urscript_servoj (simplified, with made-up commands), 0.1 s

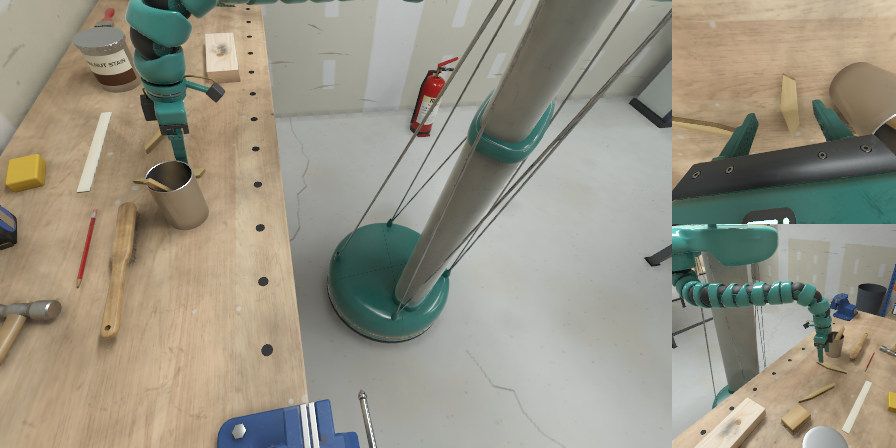R joints -40 32 -17 1 1 -30 17, 422 469 951, 8 12 -99, -84 55 0, 77. Torso joints 663. Camera -118 726 1406, 30 -51 -80, -82 -56 6
servoj([-0.7038, 0.5570, -0.2901, 0.0130, 0.0143, -0.5218, 0.2960])
rq_move(77)
set_torso([0.663])

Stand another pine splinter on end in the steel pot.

servoj([-0.7085, 0.5556, -0.2860, 0.0115, 0.0125, -0.5191, 0.2922])
rq_move(86)
